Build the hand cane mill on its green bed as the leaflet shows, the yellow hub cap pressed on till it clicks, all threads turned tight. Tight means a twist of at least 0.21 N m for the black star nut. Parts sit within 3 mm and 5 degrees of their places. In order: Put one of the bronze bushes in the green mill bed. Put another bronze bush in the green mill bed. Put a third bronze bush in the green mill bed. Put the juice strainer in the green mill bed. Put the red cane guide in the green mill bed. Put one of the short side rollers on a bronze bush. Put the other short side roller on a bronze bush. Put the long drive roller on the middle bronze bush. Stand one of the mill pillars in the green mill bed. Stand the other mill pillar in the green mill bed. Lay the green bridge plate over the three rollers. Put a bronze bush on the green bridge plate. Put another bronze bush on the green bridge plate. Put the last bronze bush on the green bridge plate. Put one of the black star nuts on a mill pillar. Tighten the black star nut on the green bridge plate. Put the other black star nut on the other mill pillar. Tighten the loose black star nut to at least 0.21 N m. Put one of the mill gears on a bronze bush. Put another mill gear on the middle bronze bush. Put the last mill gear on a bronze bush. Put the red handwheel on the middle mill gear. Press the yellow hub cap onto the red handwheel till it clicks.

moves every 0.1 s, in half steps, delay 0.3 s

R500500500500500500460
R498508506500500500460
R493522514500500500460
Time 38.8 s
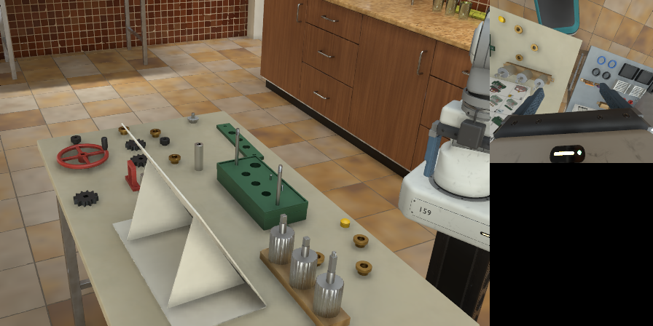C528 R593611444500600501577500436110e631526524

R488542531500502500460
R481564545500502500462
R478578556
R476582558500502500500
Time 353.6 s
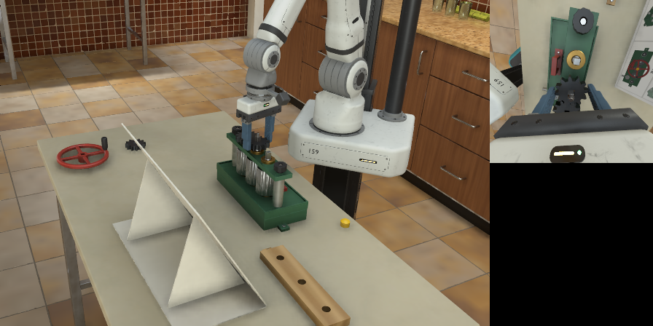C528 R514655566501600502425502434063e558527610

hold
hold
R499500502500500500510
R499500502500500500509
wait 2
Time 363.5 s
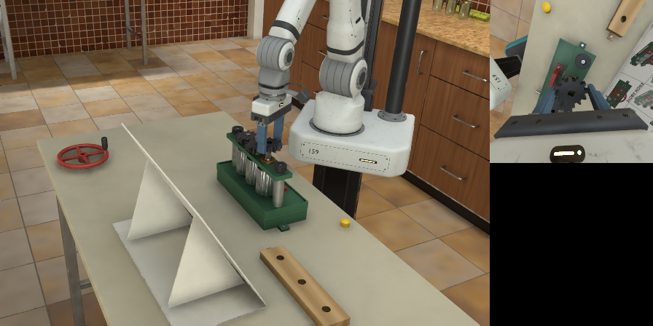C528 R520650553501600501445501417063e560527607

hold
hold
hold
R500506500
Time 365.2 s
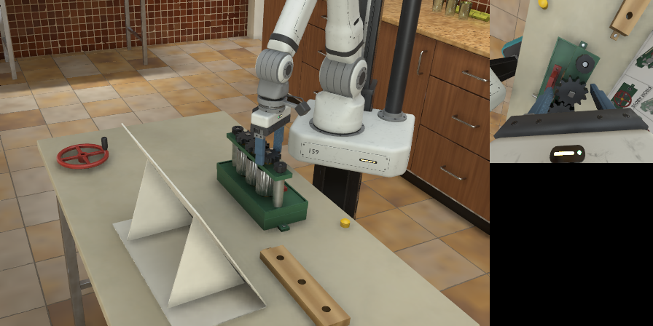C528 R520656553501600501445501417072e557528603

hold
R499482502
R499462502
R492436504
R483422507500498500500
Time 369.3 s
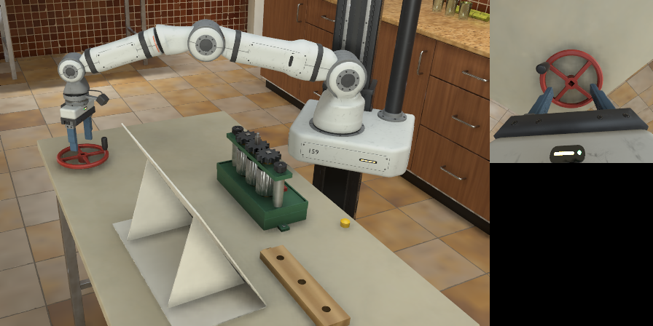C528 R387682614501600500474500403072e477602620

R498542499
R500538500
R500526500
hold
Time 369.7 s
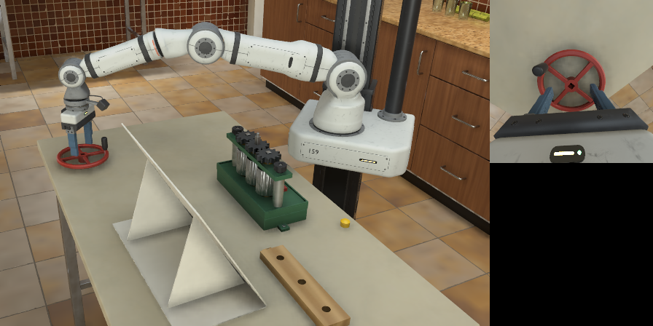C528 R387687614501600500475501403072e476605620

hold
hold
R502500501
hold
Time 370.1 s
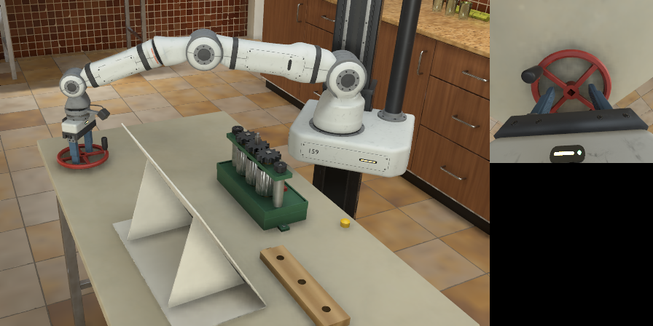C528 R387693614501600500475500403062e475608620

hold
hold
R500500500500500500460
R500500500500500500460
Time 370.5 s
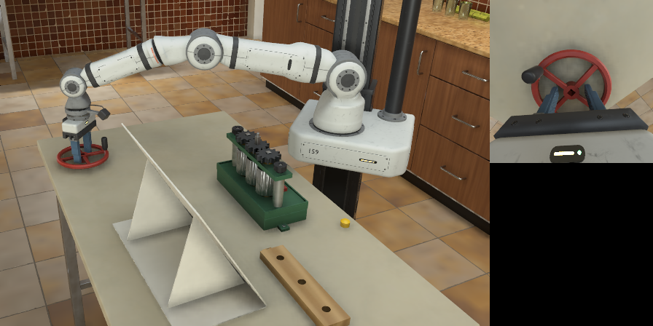C528 R387693614501600500475500403051e475608620

R500500500500500500460
R500500500500500500460
R500500500500500500462
hold
hold
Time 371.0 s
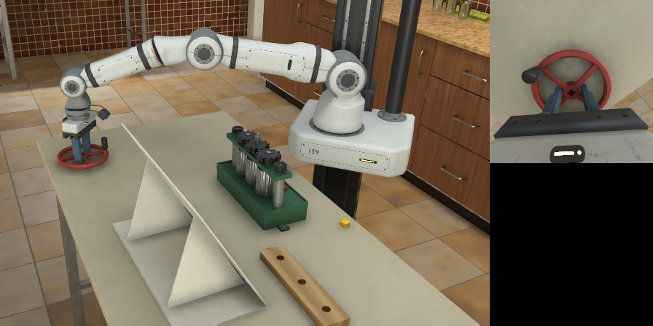C528 R387693614501600500475500403034e475608620

hold
R505480497500498500500
R514460494500494500500
R538440485500484500500
R567436475500474500500
R588438467500466500500
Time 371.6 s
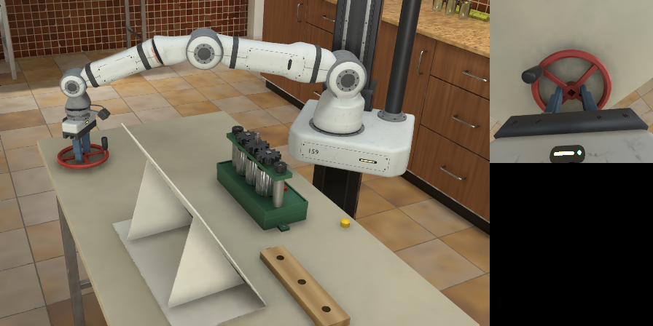C528 R387692614501600500475500403034e476606620

R597446463501462498500
R597454464501462498500
R597456464501462498500
R597454464501460498500
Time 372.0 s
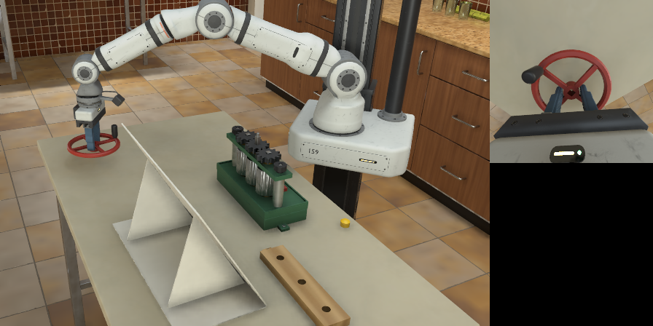C528 R400680609500600500493500400034e484582617

R597452464501460498500
R597454464501462498500
R597454464501462498500
R596454463498462499500
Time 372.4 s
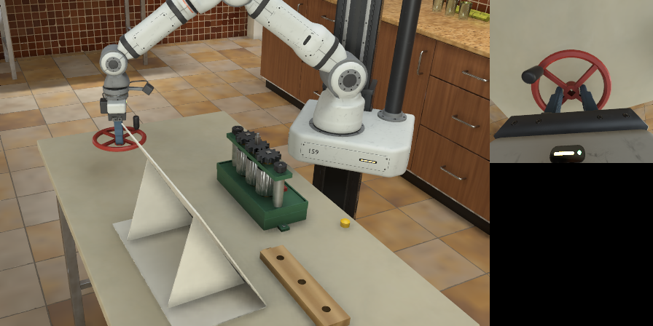C528 R420671601500600500521500402034e497561614

R596454463498460499500
R596454463501460498500
R598454462501462498500
R596454461501462498500
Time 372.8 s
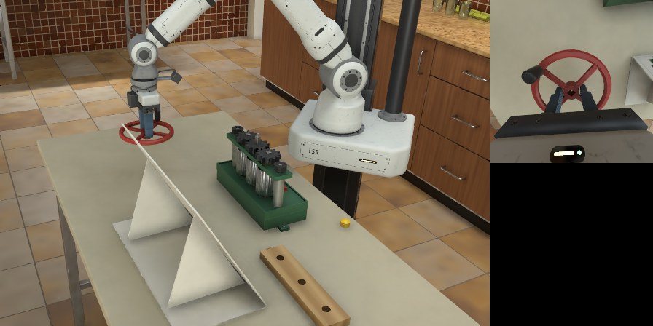C528 R441661593500600500548500412034e513546611

R596454463501462498500
R596454463501462498500
R596454463500460500500
R596456463500460500500
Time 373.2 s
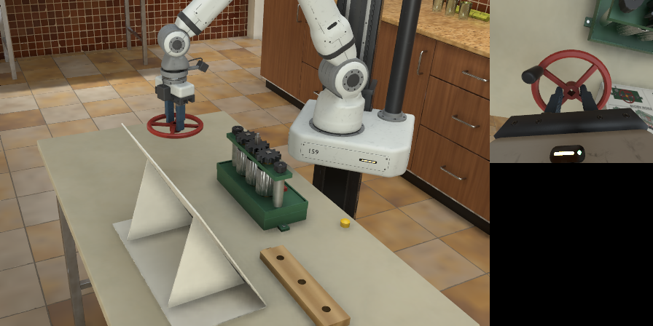C528 R462652585500600500571500429034e530535611

R596458463501462498500
R596466461499462497500
R596476461499460497500
R594486462500462500500
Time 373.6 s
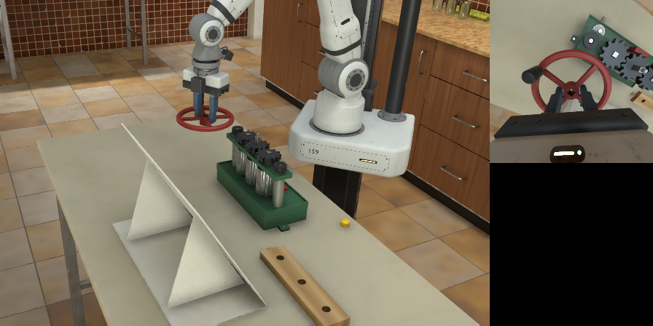C528 R482643578500600501588500452034e548528613

R589494465500464500500
R570502472501472498500
R546508481501480498500
R521506488
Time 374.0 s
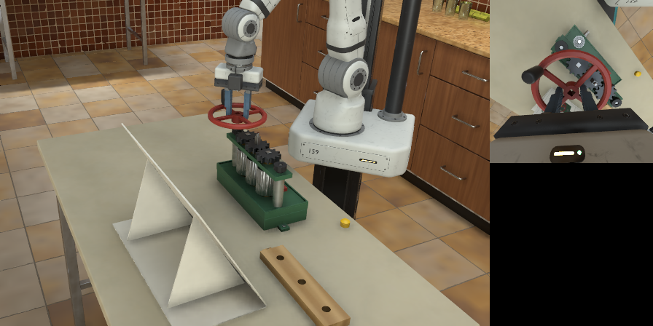C528 R503638570500600501598500479034e562525617

hold
hold
hold
R500498500
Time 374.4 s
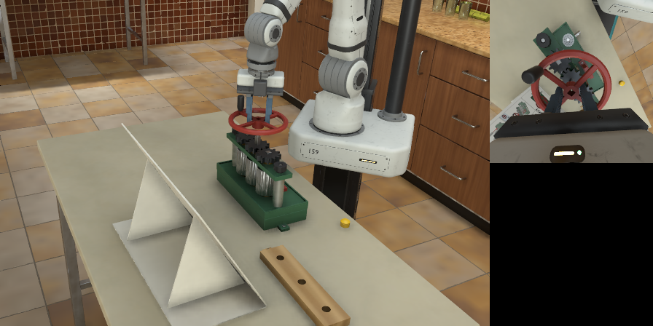C528 R513639566500600501600500494034e566524618

hold
R500506500
R500518500
R500526500
R500524500
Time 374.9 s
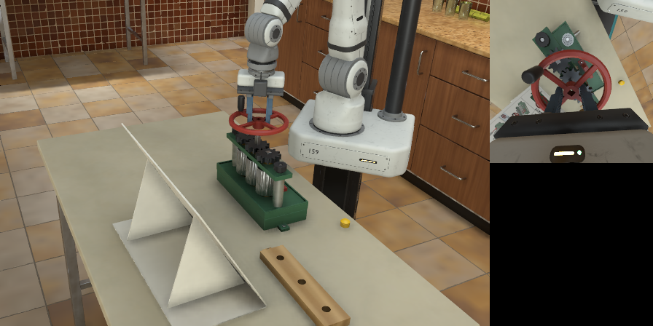C528 R514639566501600501600500494034e566525618

R500520500
R500514500
R500508500
hold
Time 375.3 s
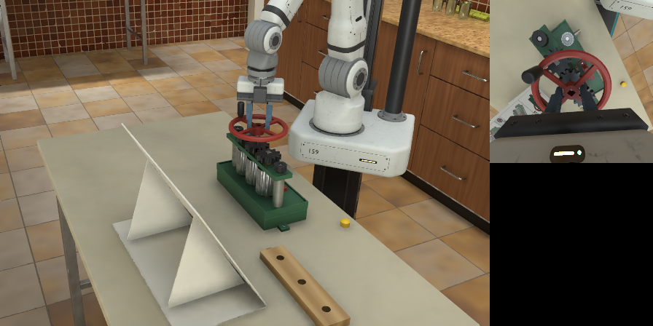C528 R513644566501600501600499494034e563525616

hold
hold
R499510502
R499520502
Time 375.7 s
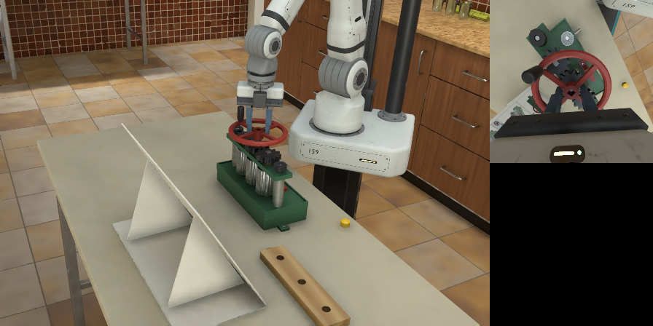C528 R513646566501600501600500494034e562525615

R500522500
R500516500
R500508500
R500502500
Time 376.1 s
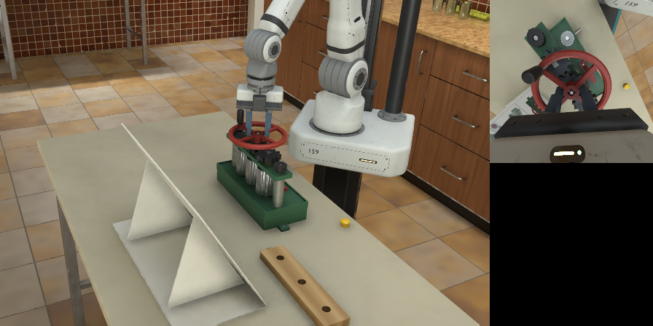C528 R513649566501600501600499494034e561526613

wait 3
R500500500500500500510
R500500500500500500509
hold
hold
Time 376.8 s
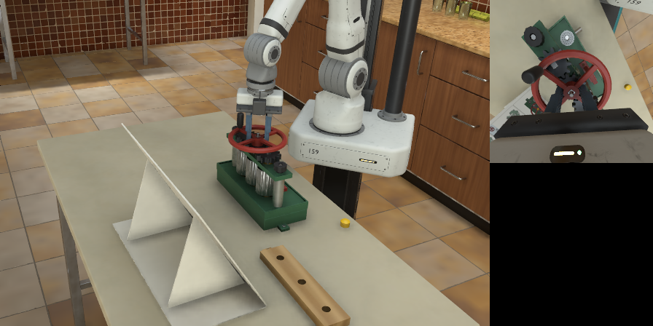C528 R513651566501600501600500494034e560526612

hold
hold
R502480501
R504460499
R519446491498510499500
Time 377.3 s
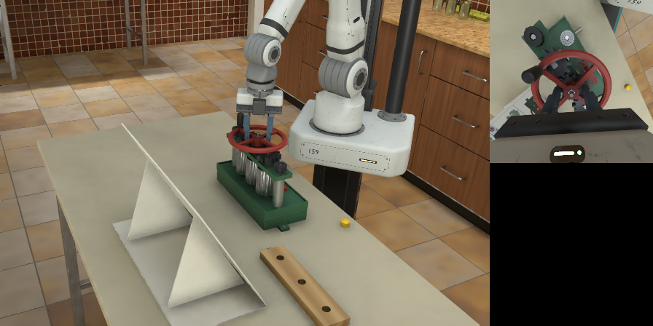C528 R513651566501600501600500494043e560526612

R540446479500522500500
R568462465500536500500
R592486455500548500500
R601506452500554500500
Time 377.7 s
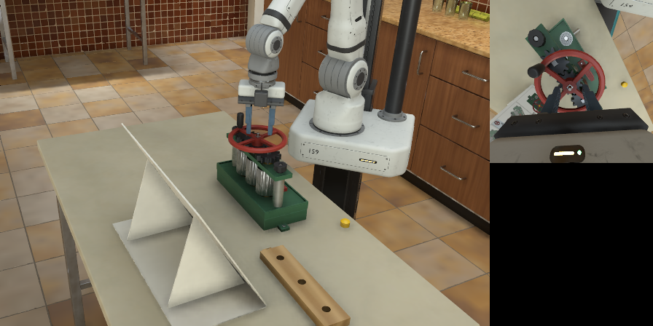C528 R515644565501600501600499491043e564525616

R599520451500552500500
R592544455499548497500
R582568461499542497500
R570586465499538497500
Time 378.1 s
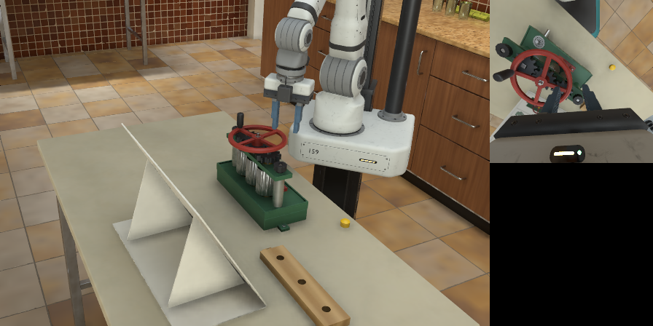C528 R532639557499600501592501460043e570524620

R564594470499534497500
R561596471498534499500
R561596471498532499500
R561594471498532499500
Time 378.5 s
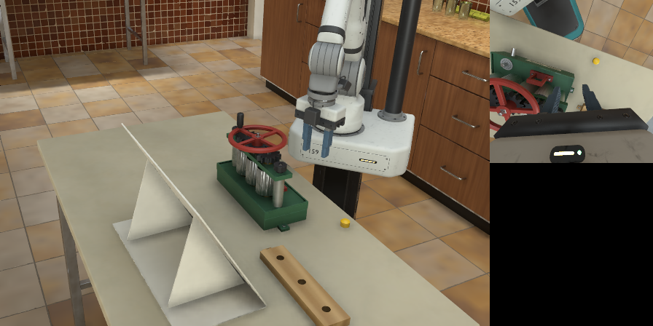C528 R551655547500600501572501431043e568527604

R559588472501530498500
R547570477501524498500
R530548484498516499500
R514524494498508499500
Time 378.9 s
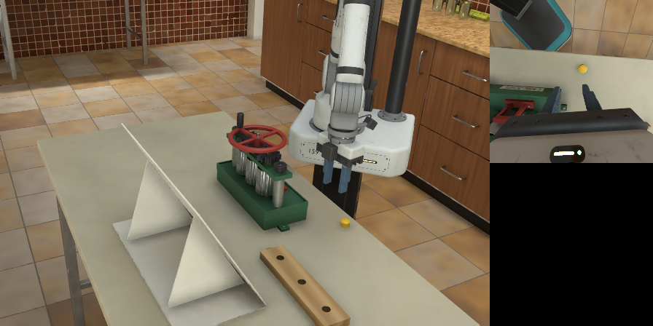C528 R563672542499600501557501418043e569532587

R504508499
hold
hold
R500512500
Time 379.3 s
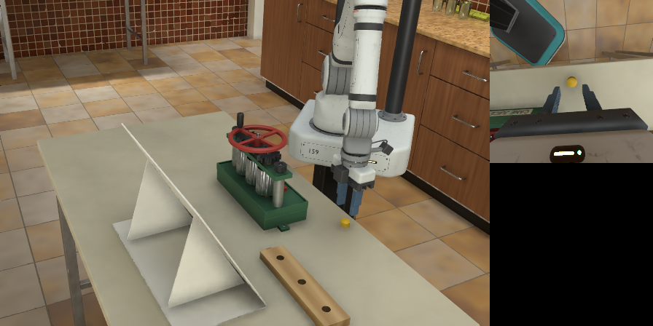C528 R570683539500600502545502411043e572538575

R500526500
R501540498
R501544498
R500536500
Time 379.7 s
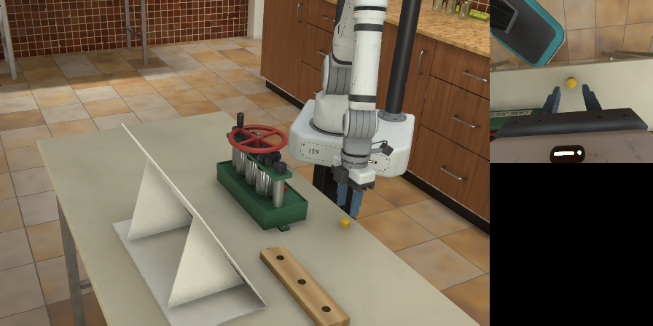C528 R570684539500600501545501411043e572539574

R499524502
R499512502
hold
hold
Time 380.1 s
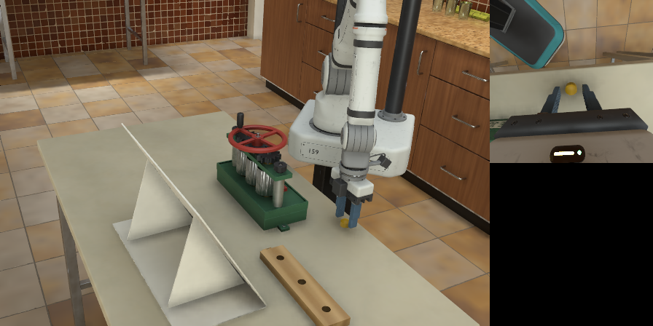C528 R570692539500600502545501411043e571544566

hold
R500500500500502500460
R500500500500502500460
R500500500500500500460
R500500500500500500466
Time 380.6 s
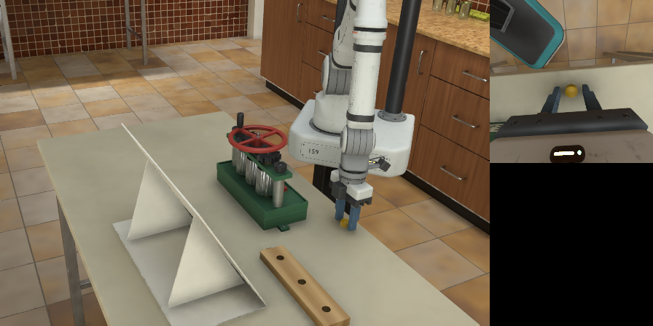C528 R570694539500600501545501411043e571546565

hold
hold
hold
hold
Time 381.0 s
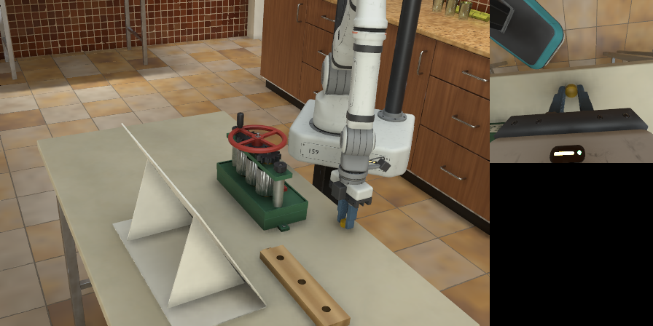C528 R570694539500600501545501411023e571546564

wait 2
R499484502
R495464503
R482438509
R468420515
R457412522
R450412526
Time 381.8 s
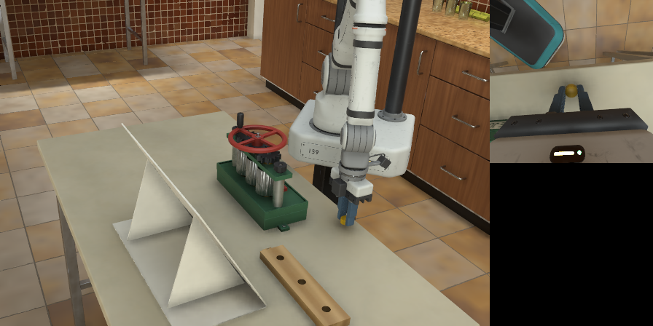C528 R569690539500600501545501411023e571543568

R445414527
R445414527
R445414527
R445412527
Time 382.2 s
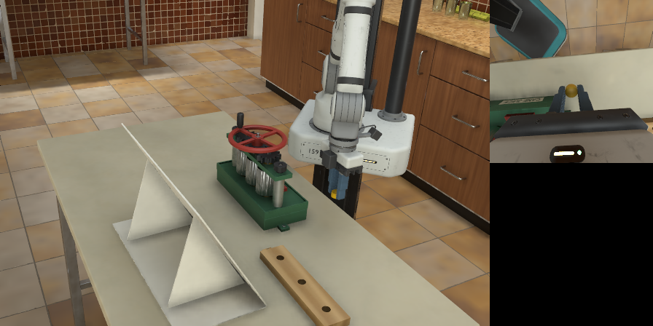C528 R561673543500600501545501411023e568532587

R444414526
R444418526
R444436526
R441456528
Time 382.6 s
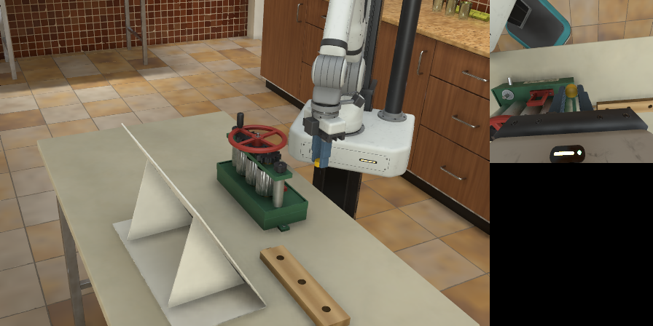C528 R550654549501600501545500411023e568526607

R427476534
R414490540
R408500545
R413504542
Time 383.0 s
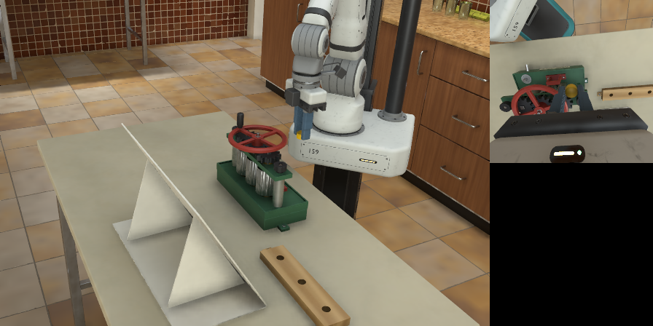C528 R538640554501600501545500411023e571524619

R433506533
R455510522
R478508510
hold
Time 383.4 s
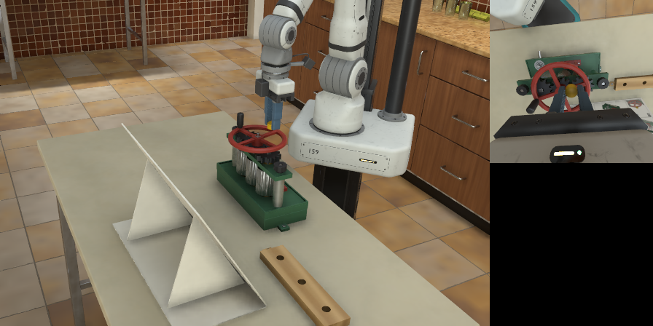C528 R520639563501600501545500411023e568524619

R498500499
hold
hold
hold
